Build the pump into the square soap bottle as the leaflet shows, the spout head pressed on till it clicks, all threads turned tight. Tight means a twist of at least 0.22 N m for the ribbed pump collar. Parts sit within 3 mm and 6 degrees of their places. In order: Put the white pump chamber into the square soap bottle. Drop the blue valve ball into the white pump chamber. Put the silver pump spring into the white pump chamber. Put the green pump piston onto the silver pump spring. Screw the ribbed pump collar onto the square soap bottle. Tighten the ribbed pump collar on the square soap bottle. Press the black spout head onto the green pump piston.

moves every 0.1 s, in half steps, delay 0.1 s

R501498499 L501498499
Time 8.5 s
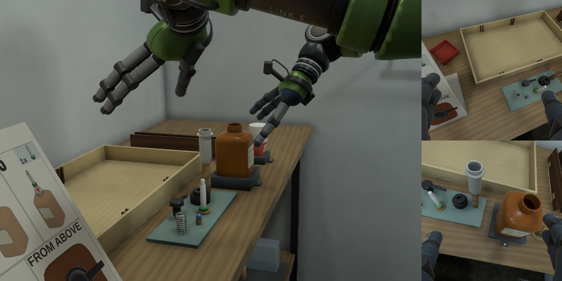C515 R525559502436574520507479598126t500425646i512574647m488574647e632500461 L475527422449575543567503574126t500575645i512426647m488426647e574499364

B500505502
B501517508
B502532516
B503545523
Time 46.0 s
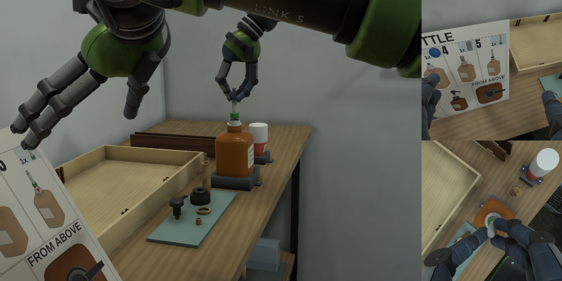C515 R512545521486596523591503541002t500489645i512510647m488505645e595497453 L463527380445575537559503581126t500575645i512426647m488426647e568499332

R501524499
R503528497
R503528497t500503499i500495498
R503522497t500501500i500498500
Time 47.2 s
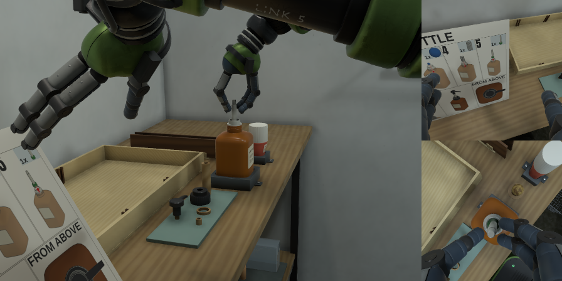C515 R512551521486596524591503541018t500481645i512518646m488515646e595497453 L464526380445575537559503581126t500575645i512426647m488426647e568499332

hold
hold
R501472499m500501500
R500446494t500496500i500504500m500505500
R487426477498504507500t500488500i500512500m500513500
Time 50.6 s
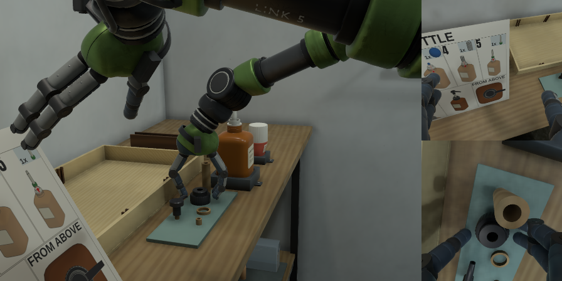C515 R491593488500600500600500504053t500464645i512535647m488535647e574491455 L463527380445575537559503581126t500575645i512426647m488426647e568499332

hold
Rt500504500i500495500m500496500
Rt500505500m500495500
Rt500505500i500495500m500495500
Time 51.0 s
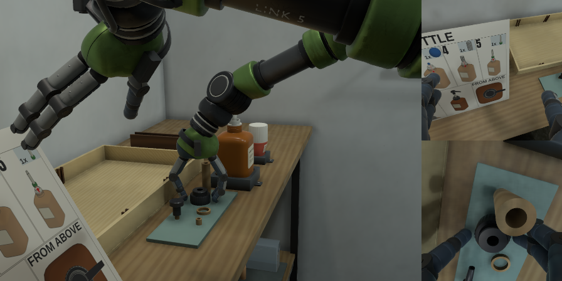C515 R491594488500600500600500504050t500466646i512533647m488534647e573490456 L464526380445575537559503581126t500575645i512426647m488426647e568499332

Rt500505500i500494500m500495500
Rt500505500i500494500m500495500
Rt500505500i500494500m500495500
Rt500500499i500499500m500495500
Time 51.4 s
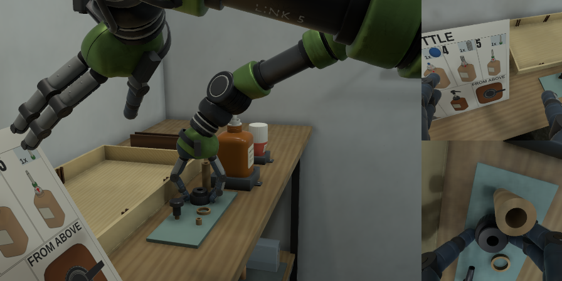C515 R491594488500600500600500504040t500471646i512528647m488528647e573490456 L464527380445575537559503581126t500575645i512426647m488426647e568499332

Rt500503499i500497499m500498499
Rt500508498i500494498m500495498
Rt500513497i500491497m500493498
Rm500492498
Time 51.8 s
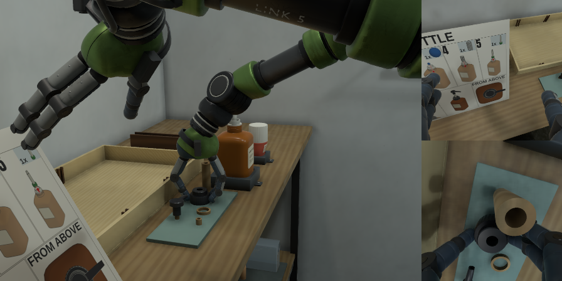C515 R491594488500600500600500504038t500471645i512527647m488527646e573490456 L464526380445575537559503581126t500575645i512426647m488426647e568499332

Ri500491498
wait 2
R503474500
R503448500501498501500
R508428503505490512500
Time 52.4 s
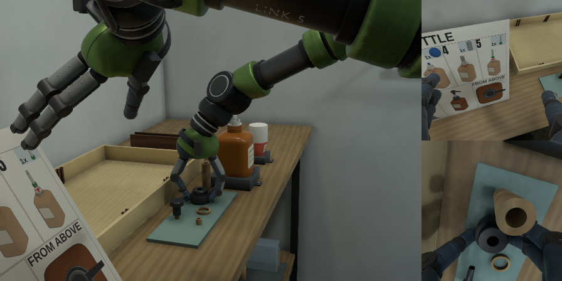C515 R491593488500600500600500504037t500472645i512527647m488527646e573491456 L463527380445575537559503581126t500575645i512426647m488426647e568499332

R514424506511480522500
R521426511515474529500
R523428517521470532500
R526430523522468531500
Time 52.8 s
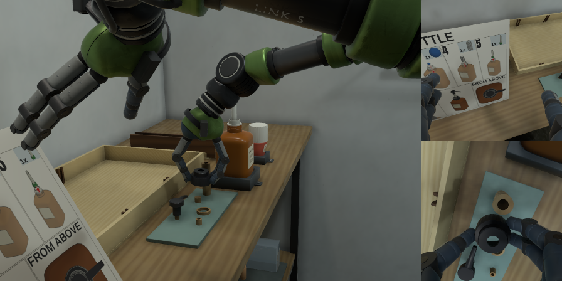C515 R492582489491599505599509512037t500472645i512527647m488527646e586496450 L464526380445575538559503581126t500575645i512426647m488426647e568499332

R527430527524468527500
R529426533524466521500
R535420539523462514500
R538414543522458504500
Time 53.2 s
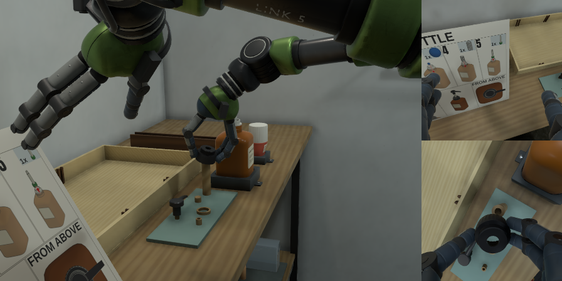C515 R496570493473595514592521532037t500472645i512527647m488527646e597499446 L464526380445575538559503581126t500575645i512426647m488426647e568499332

R541408546520456496500
R541408549516458488500
R541410549514458482500
R538416549507460478500
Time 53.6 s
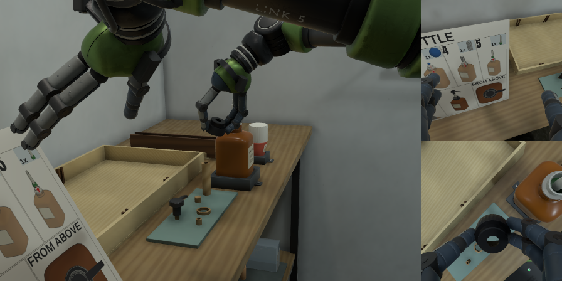C515 R502555501469593518582517555037t500472645i512527647m488527646e600499445 L464526380445575538559503581126t500575645i512426647m488426647e568499332

R537422548502462472500
R537436548495464467500
R538450549489468464500
R539466553485470465500
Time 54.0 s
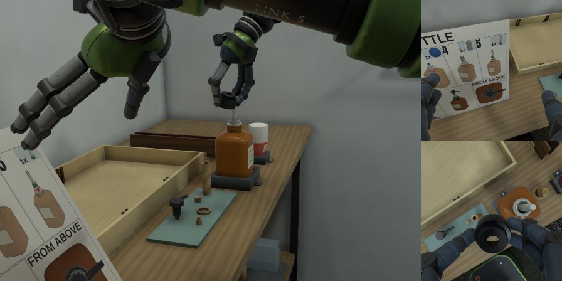C515 R508543509478596515569505573037t500472645i512527647m488527646e594497453 L464526380445575538559503581126t500575645i512426647m488426647e568499332

R539478553482472465500
R535494546483476472500
R528504534486482478500
R517506519492488488500
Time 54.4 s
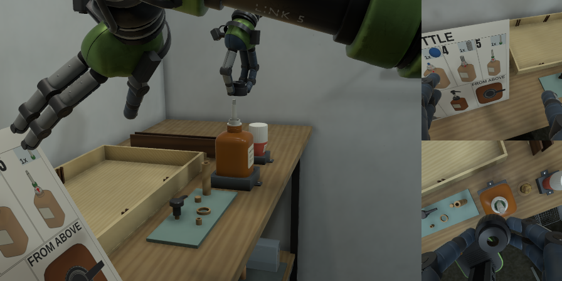C515 R514539517495600504556500583037t500472645i512527647m488527646e585492465 L464527380445575537559503581126t500575645i512426647m488426647e568499332

R509502508
hold
hold
hold
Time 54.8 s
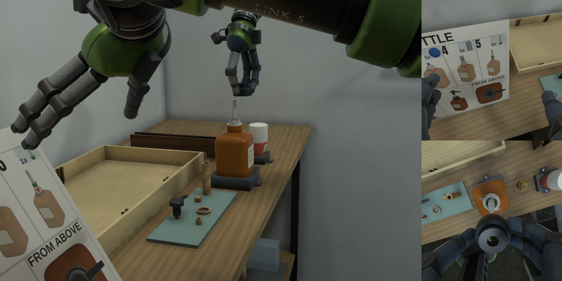C515 R516540520500600500552500586037t500472645i512527647m488527646e582490469 L464526380445575537559503581126t500575645i512426647m488426647e568499332

hold
R488508505
R477518513501500499500
R472530517
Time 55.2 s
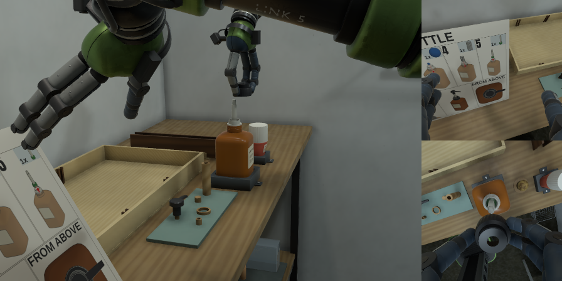C515 R515541520500600500552500586037t500472645i512527647m488527646e582490469 L464526380445575537559503581126t500575645i512426647m488426647e568499332

R475536514
R484538509
R493536504
R500530500
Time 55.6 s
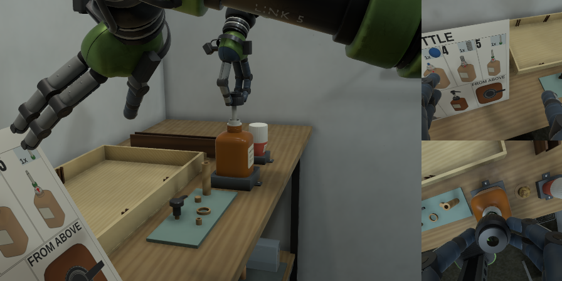C515 R511547523501600501552499586037t500472645i512527647m488527646e578487473 L463527380445575537559503581126t500575645i512426647m488426647e568499332

R503526497
R503524497
R501526499
R501528499
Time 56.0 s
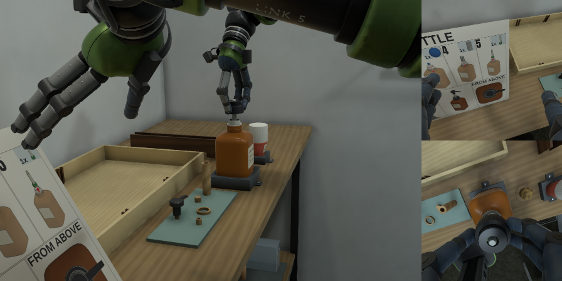C515 R511552523501600501552499586037t500472645i512527647m488527646e578487473 L464526380445575537559503581126t500575645i512426647m488426647e568499332

R501528499
R503526497
R501524499
R501522499
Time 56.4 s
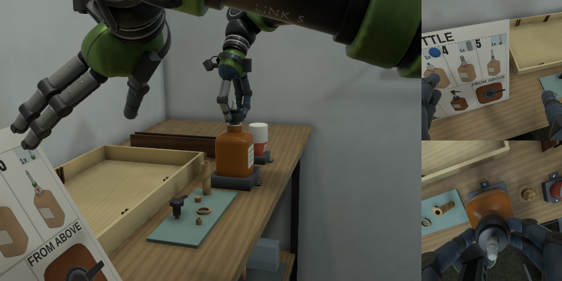C515 R511557523501600501552499586037t500472645i512527647m488527646e577486474 L464527380445575537559503581126t500575645i512426647m488426647e568499332

R501520499
R500514497
hold
hold
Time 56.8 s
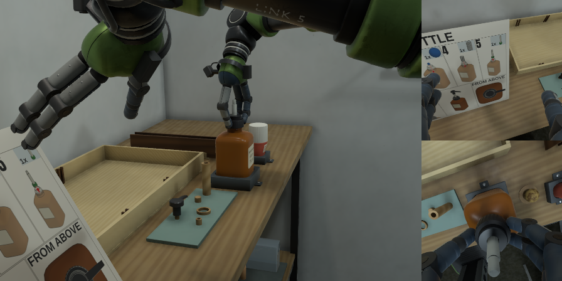C515 R511560523501600501552499586037t500473645i512527647m488527646e577486474 L464526380445575537559503581126t500575645i512426647m488426647e568499332

hold
R501500499500544500500t500508498i500493498m500494498
R501500499500588500500t500503500i500497500m500498500
R501500499500624500500t500501500i500499500m500499500
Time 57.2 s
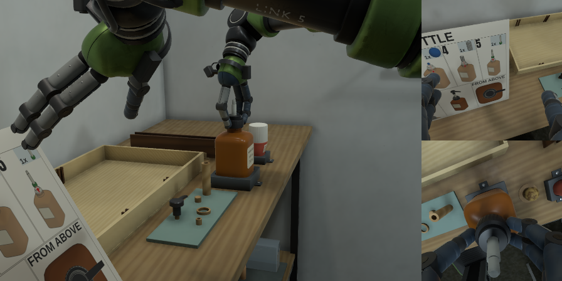C515 R511560523501600501560499580037t500472645i512527647m488527646e577486474 L464527380445575537559503581126t500575645i512426647m488426647e568499332

R504500499501634501500t500501500m500499500
R503500497501638501500i500499500
R501500499501638501500
R501500499501638501500
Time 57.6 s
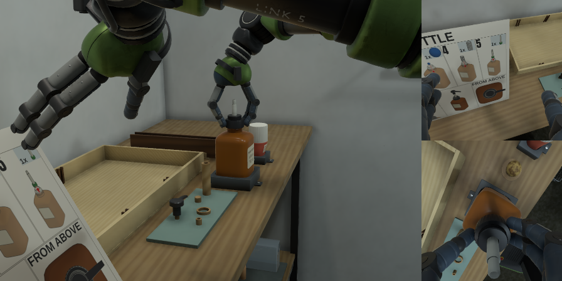C515 R511560523502600500598498517039t500471645i512527647m488528647e585492464 L464526380445575537559503581126t500575645i512426647m488426647e568499332

R500500500503630503500t500498500i500503500m500503500
R500498500503598503500t500496500i500505500m500505500
R500498500503556503500t500495500i500506500m500506500
R500498500503518503500i500503500m500503500
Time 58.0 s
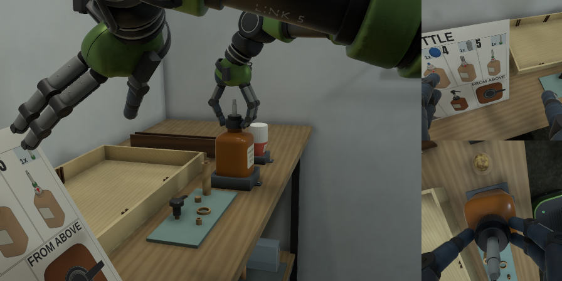C515 R511560523501600499588498452045t500469645i512530647m488531647e589495457 L463527380445575537559503581126t500575645i512426647m488426647e568499332

R501498499501490501500t500499500
R501498499501450501500
R501498499500412500500
R501498499500382500500
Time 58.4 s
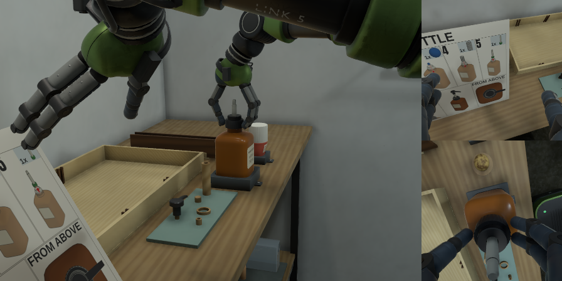C515 R511560523501600500592499461049t500467645i512532647m488533647e590496456 L464526380445575537559503581126t500575645i512426647m488426647e568499332

R500498500500368503500
R500496500500364503500
R499496499500362503500
R500496497499362501500
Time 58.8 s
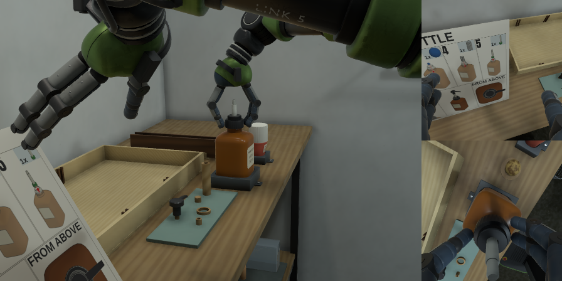C515 R511561523501600501595499532049t500467645i512532647m488533647e586493463 L464526380445575537559503581126t500575645i512426647m488426647e568499332

R502496496497360500500
R503496497497362500500
R503496497497364500500t500502500i500497500m500498500
R503496495497396500500t500505500i500494500m500495500
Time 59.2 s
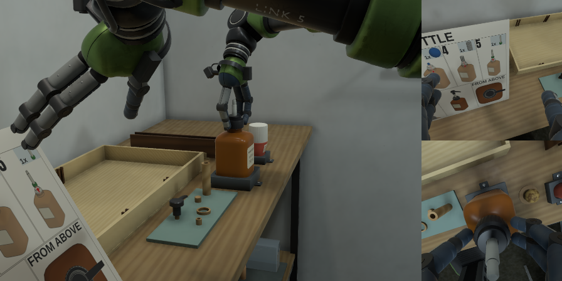C515 R511561523500600501544499590049t500467645i512532647m488533647e577486474 L464526380445575537559503581126t500575645i512426647m488426647e568499332

hold
R503496497499510499500t500501500i500499500m500499500
R501498499501572499500t500504499i500496499m500497499
R503498500501616499500t500508498i500493498m500494499
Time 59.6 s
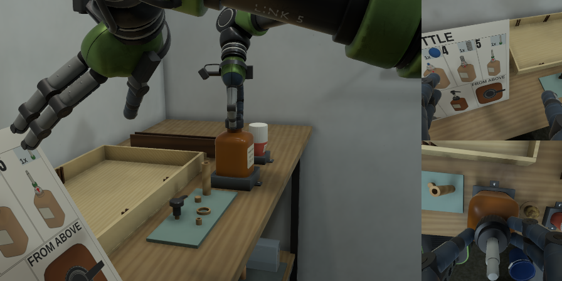C515 R511560523500600500517500598041t500470645i512528647m488529647e571480479 L463527380445575537559503581126t500575645i512426647m488426647e568499332

R503498497500638500500t500511497i500491497m500492498
R501498499499644501500i500492498
R500498497500646503500t500510498m500493499
R500498497501646501500t500509498
